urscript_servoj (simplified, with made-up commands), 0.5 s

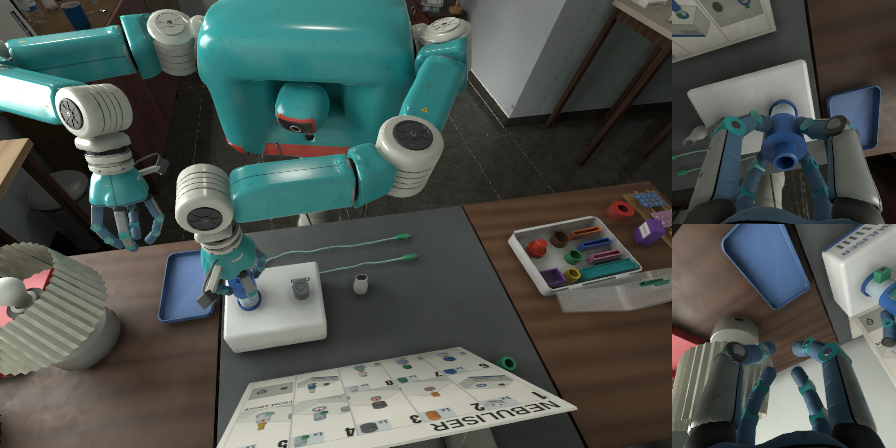R joints 72 74 -58 131 75 -84 47, 436 -259 217, 42 2 -91, 82 43 39, 29, tips 0 -21 123, 22 0 123, 0 21 123, -22 0 123. L joints 91 5 -66 60 -99 94 25, 472 -76 158, 3 1 -100, 70 -71 2, 36, tips 0 24 122, 24 0 121, 0 -26 122, -25 0 122. Torso joints 435. Base. Camera 738 112 696, -60 -4 -80, -8 100 0
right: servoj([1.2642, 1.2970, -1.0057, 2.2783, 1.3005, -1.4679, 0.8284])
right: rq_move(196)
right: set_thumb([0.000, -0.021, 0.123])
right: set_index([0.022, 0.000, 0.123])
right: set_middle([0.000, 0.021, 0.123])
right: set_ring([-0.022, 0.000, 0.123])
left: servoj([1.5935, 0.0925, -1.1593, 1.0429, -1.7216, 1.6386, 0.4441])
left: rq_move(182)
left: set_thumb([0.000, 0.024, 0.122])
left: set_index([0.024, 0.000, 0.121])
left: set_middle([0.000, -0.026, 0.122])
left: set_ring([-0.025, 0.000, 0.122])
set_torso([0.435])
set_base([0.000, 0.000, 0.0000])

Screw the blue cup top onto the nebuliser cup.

right: servoj([1.2671, 1.2976, -1.0042, 2.2771, 1.3042, -1.4700, 0.8269])
right: rq_move(195)
right: set_thumb([0.000, -0.022, 0.123])
right: set_index([0.021, 0.000, 0.123])
right: set_ring([-0.021, 0.000, 0.123])
left: servoj([1.5876, 0.0874, -1.1722, 1.0305, -1.7087, 1.6307, -0.3587])
left: rq_move(212)
left: set_thumb([0.000, -0.006, 0.103])
left: set_index([-0.016, 0.000, 0.091])
left: set_middle([0.000, 0.014, 0.092])
left: set_ring([0.015, 0.000, 0.092])
set_torso([0.434])
set_base([0.000, 0.000, -0.0002])
